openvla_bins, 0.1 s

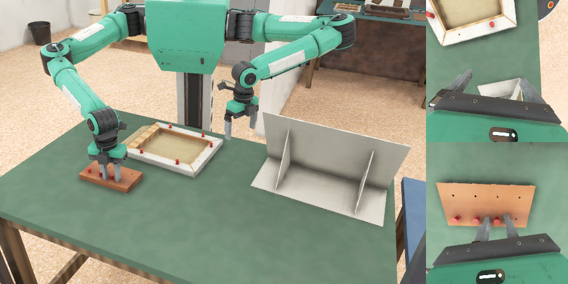R -334 112 1204, -3 84 54, 98 12 -13, 32. L 97 -40 1281, -3 85 53, 75 -33 57, 110. Base. Camera 784, 3 -84 -54

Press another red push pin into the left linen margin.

128 128 128 128 128 128 74 128 128 128 128 128 128 255 128 128 128
